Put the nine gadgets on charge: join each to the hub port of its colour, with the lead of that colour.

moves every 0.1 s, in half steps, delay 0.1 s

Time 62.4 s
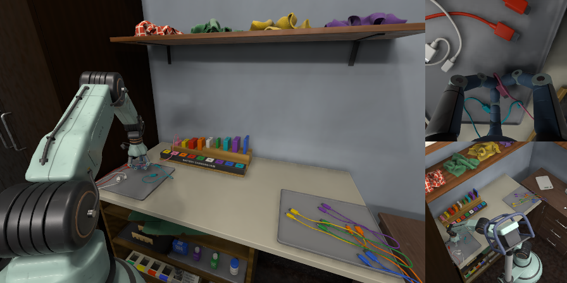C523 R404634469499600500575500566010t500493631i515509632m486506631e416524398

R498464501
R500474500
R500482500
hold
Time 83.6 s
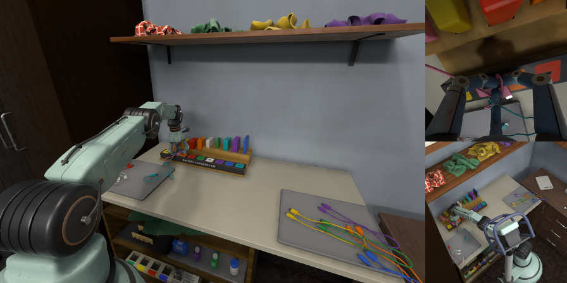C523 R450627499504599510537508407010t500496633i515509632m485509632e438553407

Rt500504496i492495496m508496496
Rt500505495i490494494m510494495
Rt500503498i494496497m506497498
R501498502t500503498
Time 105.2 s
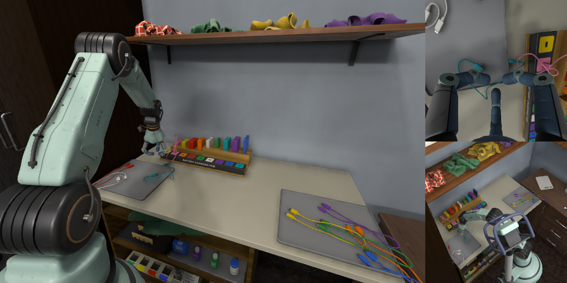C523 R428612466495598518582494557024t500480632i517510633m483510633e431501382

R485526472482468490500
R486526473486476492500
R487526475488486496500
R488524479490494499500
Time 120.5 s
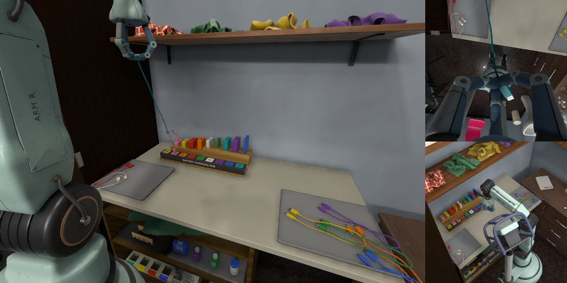C523 R443503400499600499574500433004t500498632i513507632m489505631e429472321

R509496492
R505498497
R503500498
R502500499
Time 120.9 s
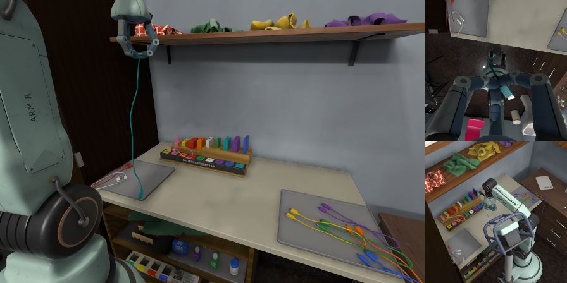C523 R445502398499600499574500433004t500498632i513507632m489505631e429472320

hold
hold
hold
hold
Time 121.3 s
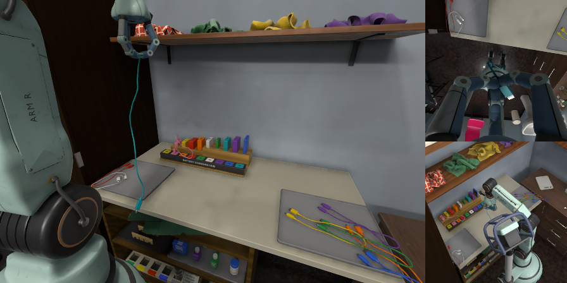C523 R445502398499600499574500433004t500498632i513507632m489505631e429472320

hold
hold
hold
hold
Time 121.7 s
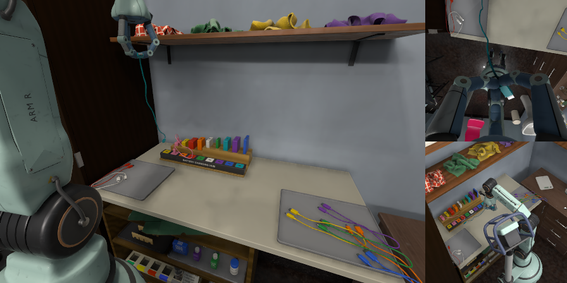C523 R445502398499600499574500433004t500498632i513507632m489505631e429472320

hold
hold
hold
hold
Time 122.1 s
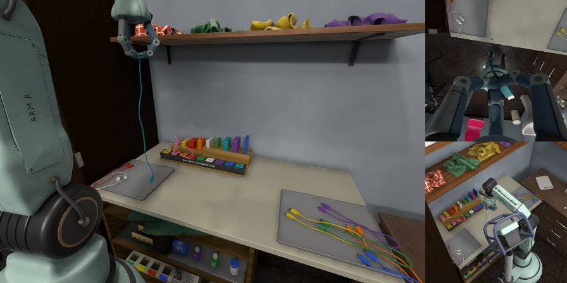C523 R445502398499600499574500433004t500498632i513507632m489505631e429472320

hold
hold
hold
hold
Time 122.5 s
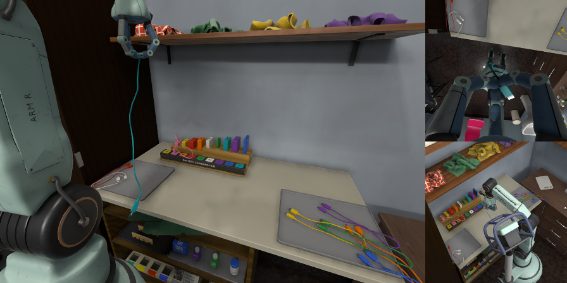C523 R445502398499600499574500433004t500498632i513507632m489505631e429472320

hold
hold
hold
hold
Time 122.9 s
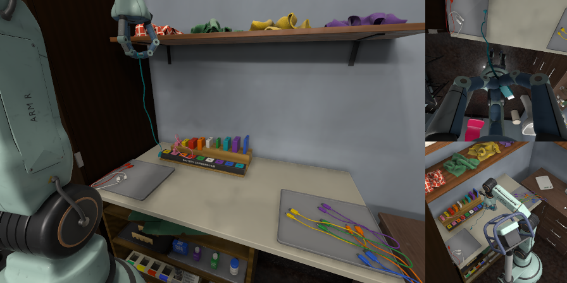C523 R445502398499600499574500433004t500498632i513507632m489505631e429472320

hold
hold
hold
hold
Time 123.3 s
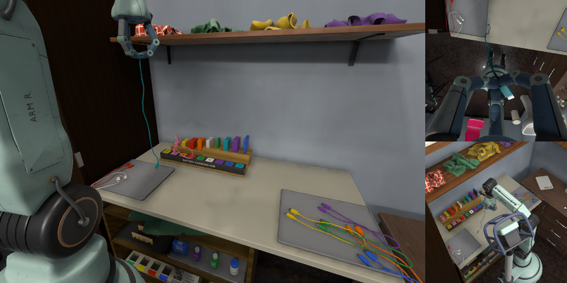C523 R445502398499600499574500433004t500498632i513507632m489505631e429472320

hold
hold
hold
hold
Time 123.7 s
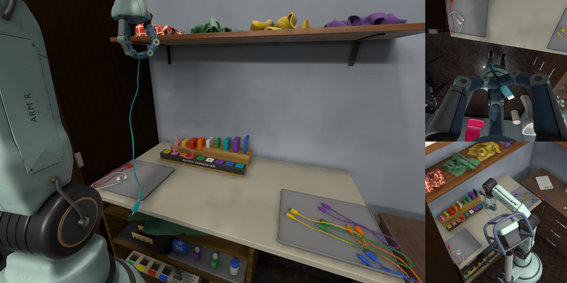C523 R445502398499600499574500433004t500498632i513507632m489505631e429472320

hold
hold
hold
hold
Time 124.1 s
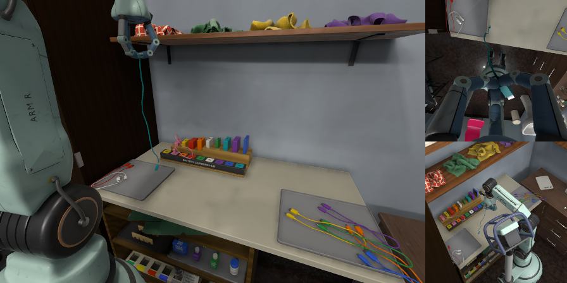C523 R445502398499600499574500433004t500498632i513507632m489505631e429472320

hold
R507506503501502502500
R515514505501502506500
R526524505501504513500
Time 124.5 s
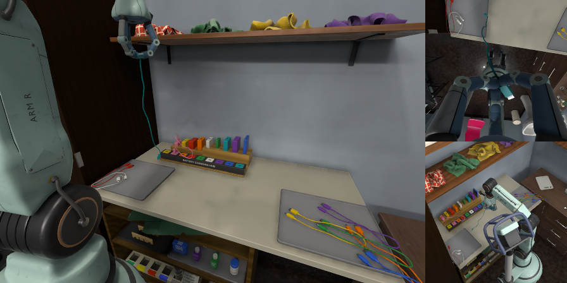C523 R445502398499600500574500433004t500498632i513507632m489505631e429472320

R535532504501506518500
R545542501505508523500
R555552497506510529500
R565564496513514537500
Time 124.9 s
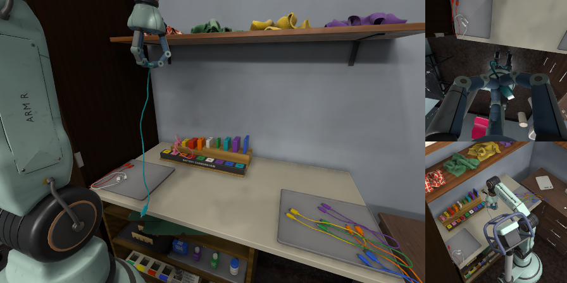C523 R452509399486599502570511430004t500498632i513506632m489505631e429472322

R573574493519520540500
R575578492527524540500
R576582494532526541500
R573582500535528539500
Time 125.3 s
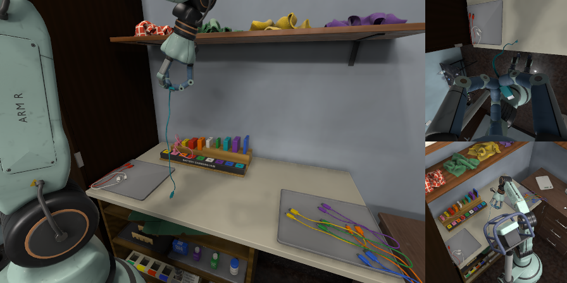C523 R467525398459589519553540425004t500498632i513506632m489505631e432473325

R571582509540530534500
R569582521541532529500
R565578531540532523500
R564580543539532518500
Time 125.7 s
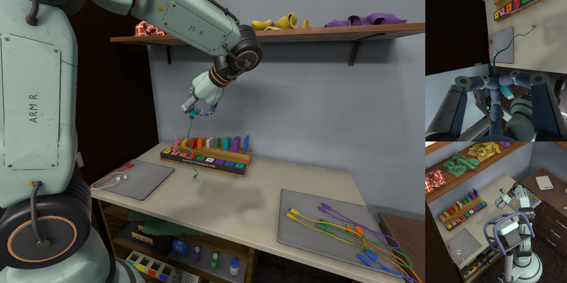C523 R482542401445565552522572434004t500498632i513506632m489505631e444475330

R562580552539530514500
R557576559535530507500
R555578565530532503500
R554576566526532496500
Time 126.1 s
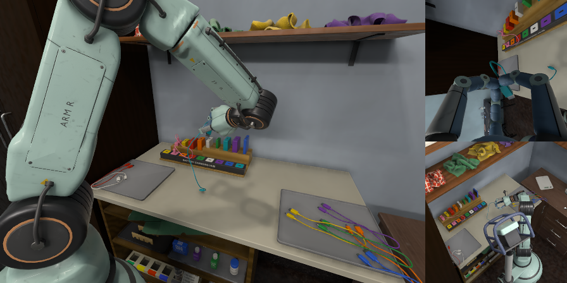C523 R497558413454539580499589455004t500498632i513506632m489505631e461482337

R553576568520532490500
R551576572515532486500
R550574575513532483500
R547574577509530480500
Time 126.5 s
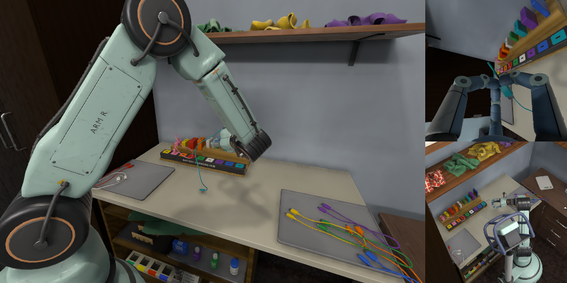C523 R510575427476527593496596471004t500498632i513506632m489505631e474491346

R544572576505528478500
R542566577503526477500
R539560579500524477500
R534552580500520477500
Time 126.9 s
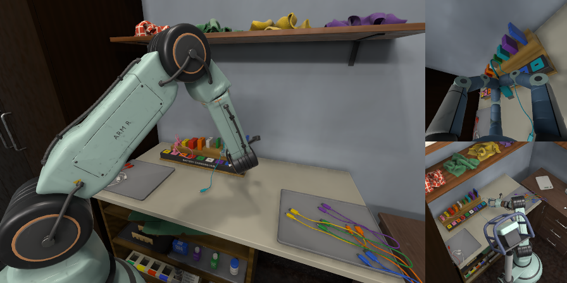C523 R522591443500524597505597476004t500498632i513506632m489505631e481503358

R532544576501516478500
R527534568501512483500
R519526559501508486500
R512516551503506489500
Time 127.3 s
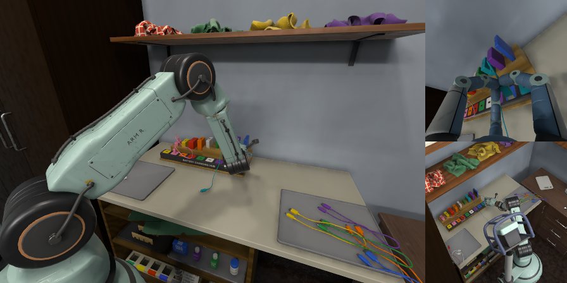C523 R530601458516523596516595474004t500498632i513506632m489505631e483514369

R510508543502504492500
R505504532501502495500
R502502520502502496500
R501500509
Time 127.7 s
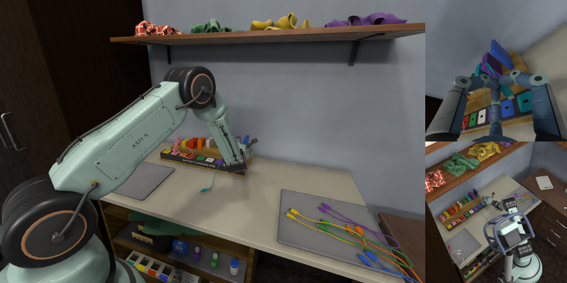C523 R533604467521521595521594474004t500498632i513506632m489505631e483520374

hold
hold
hold
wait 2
R500504500
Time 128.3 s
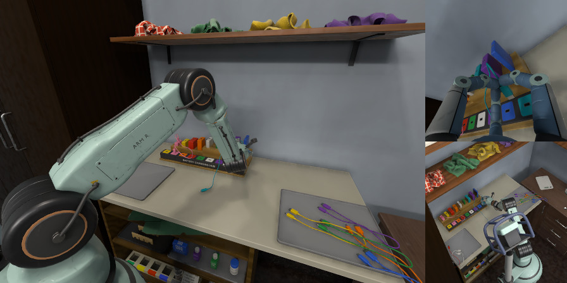C523 R533604468522520595521594475004t500498632i513506632m489505631e483521375

R502510499
R504520500500498500500
R504528500
R503532498
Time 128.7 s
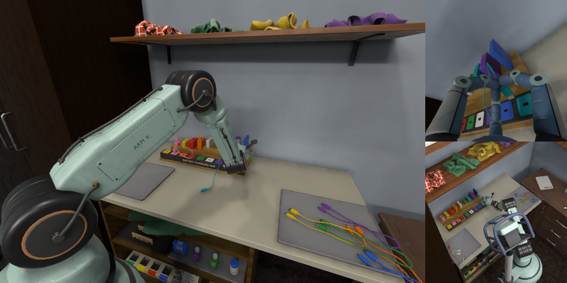C523 R534606468521520596522594475004t500498632i513506632m489505631e484523375

R503528498
R503522498498500501500
R503514498497500502500
R502506499
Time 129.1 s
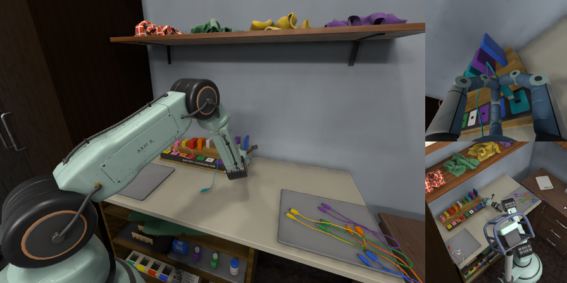C523 R535613468521521596521594475004t500498632i513506632m489505631e486527376

R500502500
hold
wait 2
R502502499
R502506496
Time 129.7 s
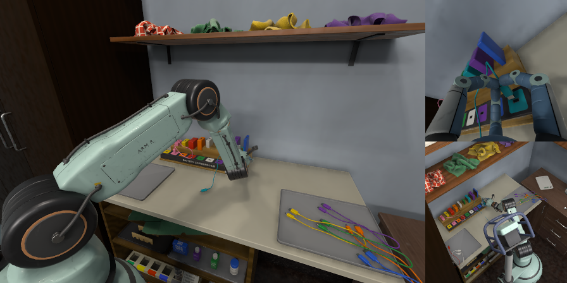C523 R535613467521522595521594474004t500498632i513507632m489505631e486527376

R503508493
R501508495
R499508498
R498508504
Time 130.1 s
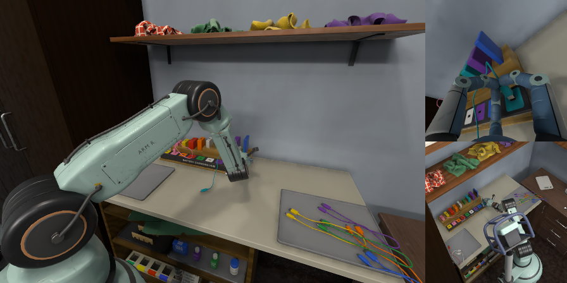C523 R535615466521522595521594474004t500498632i513506632m489505631e487528376

R497506507
R499506505
R498506504
R498506504
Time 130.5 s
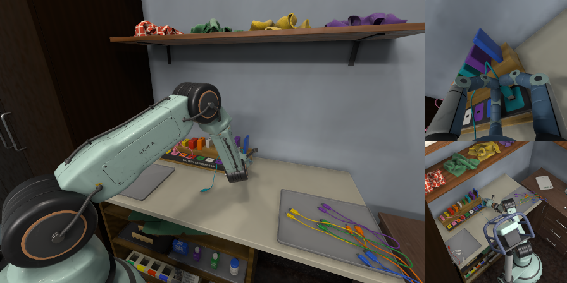C523 R535617467521522595521594474004t500498632i513506632m489505631e487530377

R498506504
R498508504
R498506504
R498506504
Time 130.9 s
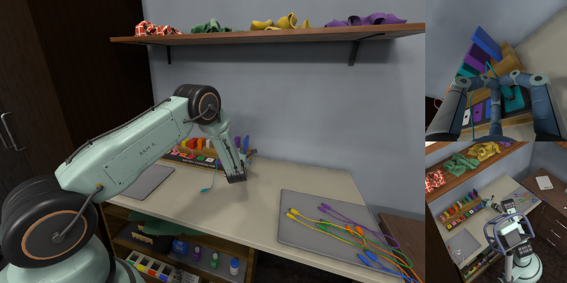C523 R534618468521522595521594474004t500498632i513506632m489505631e487531378

R501500497t500504497i493498497m504499498
R501498497
Rt500505497i492497496m505498497
hold
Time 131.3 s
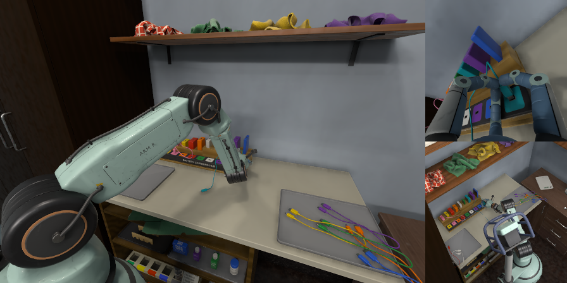C523 R534618468521522595521594474003t500498632i513506632m489505631e487531378

hold
Rt500505496i491496495m506497496
R500502500i492497496m505498497
R500506500
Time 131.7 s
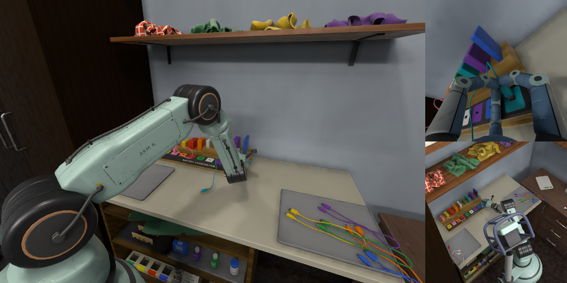C523 R534618468521522595521594474003t500498633i513506632m489505631e487531378

R497508495498500501500i491496495
R493510485494500501500t500506495m506497496
R490510480488500503500t500507495i489496494m507497496
R489510481477500505500m508497495
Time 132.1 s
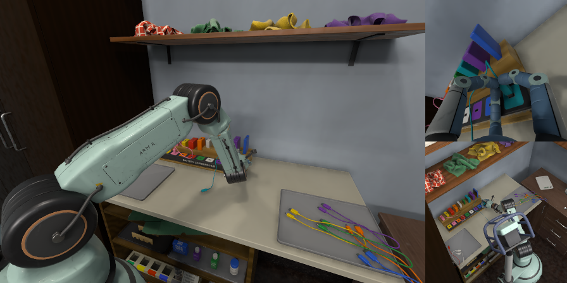C523 R534619467521524595521594471003t500497633i514504633m490504631e487530377

R491512485469502507500i487498493
R493512488465504507500t500508494
R495512491465506505500
R498508497466508502500
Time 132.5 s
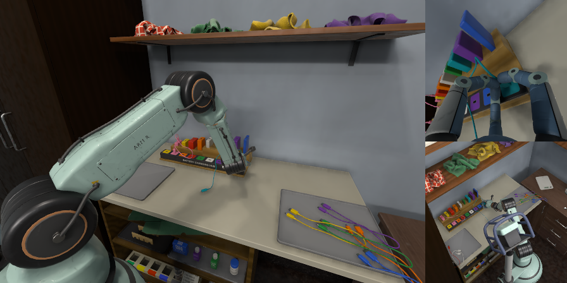C523 R532620464521545587516586452002t500498633i516502633m491503630e483522376

R500508496471508501500
R500508496
hold
hold
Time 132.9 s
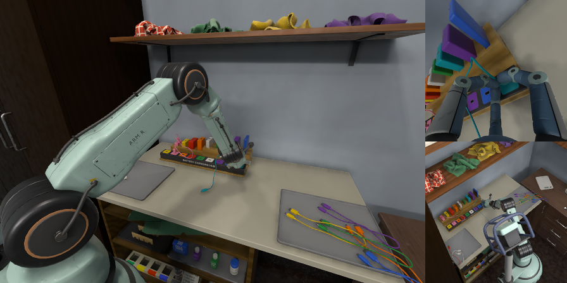C523 R532621464524557579514578439003t500497633i516502633m491504631e479517376

R501510495t500512491i481497488m511495492
R501514495t500515487i477494483m515493487
R501520495t500516486i476494482m516492486
R501524495
R501528495496502500500t500517486i475493481m517492486
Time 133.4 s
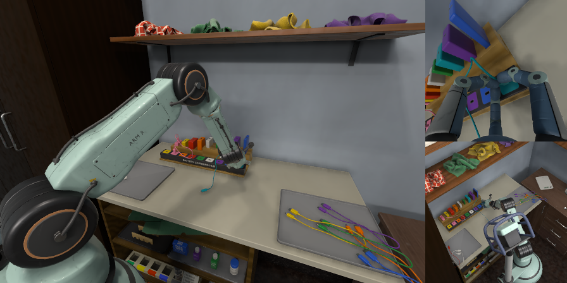C523 R532621464524556579514578440003t500497633i516501633m491503630e479518376

R501502502500500500500
hold
R503502501
Rt500516486i475492481m517491485
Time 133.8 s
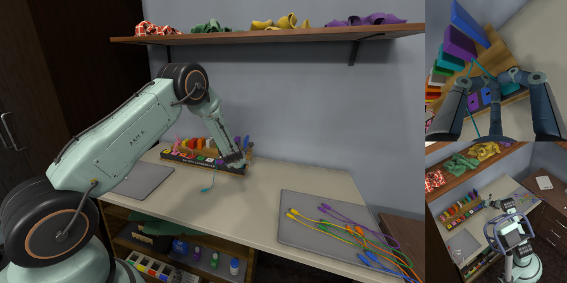C523 R532620464524556579514579440002t500499633i515502633m491504631e479518376

hold
hold
R500500500500500500500
hold
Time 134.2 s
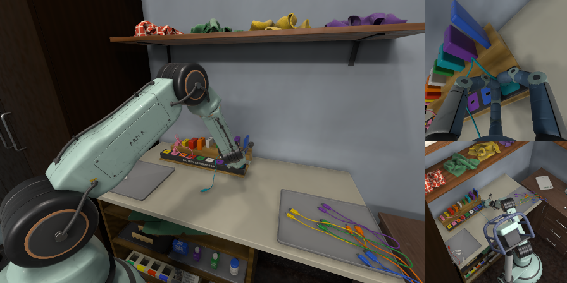C523 R532620465524556579514579440002t500499633i515502633m491504631e479518376

hold
hold
R500500500500500500500
hold
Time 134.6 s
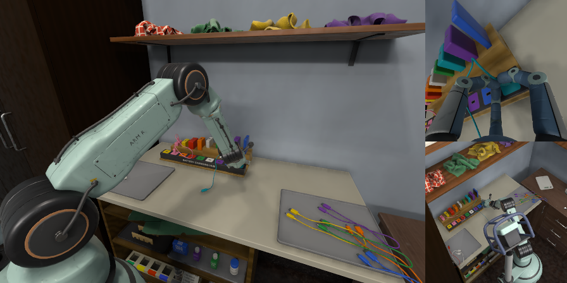C523 R531620465524556580514579440001t500499633i515502633m491504631e479518376

hold
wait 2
Rt500508490i480495486m512493489
Rt500494497i491501495m502499497
Rt500484500i499506499m494504501
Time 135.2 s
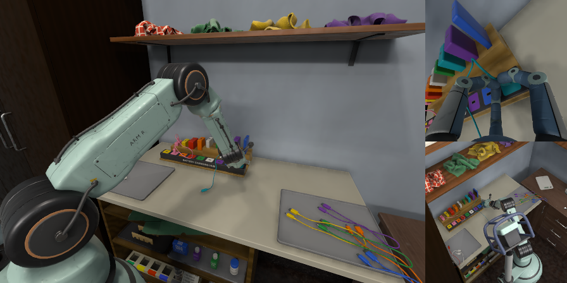C523 R531620465524556580514579441002t500499633i515502633m491504631e479518376

Rt500483501i501507500m493505502
Rt500485502i501508500m494505503
Rt500493500i501506500
Rt500500499
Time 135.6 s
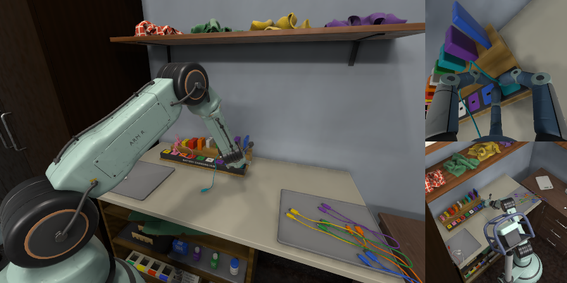C523 R531620465524556580514579441020t500480633i516507632m485508632e479518376

Ri499505501
R500502496
R500500488498500501500t500501500
R497494483i499505501
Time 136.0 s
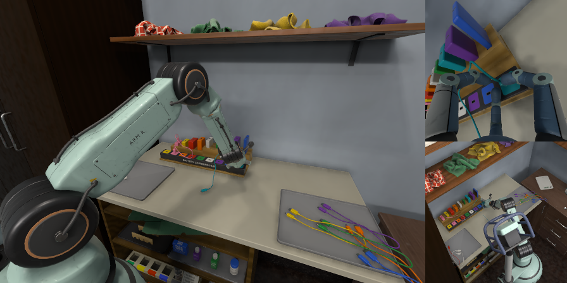C523 R531620464524556580514579440020t500482632i516509632m485509633e479517376

R495486480i499504501
R493476476i500499500
R492474475i500497500
R494478478
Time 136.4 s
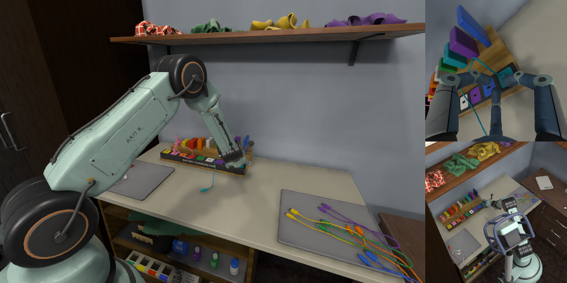C523 R530616459524556579514579440021t500482632i515512633m485509633e478513373

R495486484i500498500
R498492492
hold
hold
